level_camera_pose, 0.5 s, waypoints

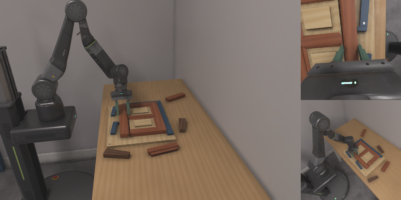R -166 614 1152, 5 93 -37, -99 0 -13, 44. Base. Camera 655, -1 43 91, 100 3 0
R459653538505593463401500487044 B500500500

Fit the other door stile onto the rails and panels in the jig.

R458654539505593463401500487030
